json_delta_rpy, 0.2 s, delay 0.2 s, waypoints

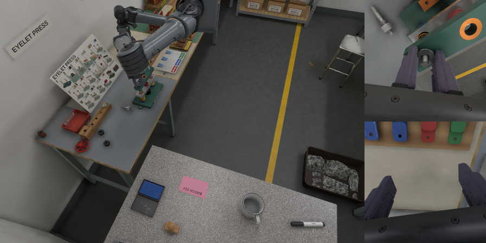R 517 -138 935, 0 0 -100, 0 100 0, 94. L 328 298 976, 0 0 -100, -86 -52 0, 25. Base. Camera -63 1172 1919, 9 -55 -83, -99 -12 -4

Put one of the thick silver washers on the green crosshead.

{"right": {"position": {"x": 0.0, "y": -0.4, "z": 0.3}}, "left": {"position": {"x": -0.1, "y": 0.0, "z": -1.0}, "grip": 0.40}, "base": {"forward": 0.2, "left": 0.2, "turn_left": 0.0}}
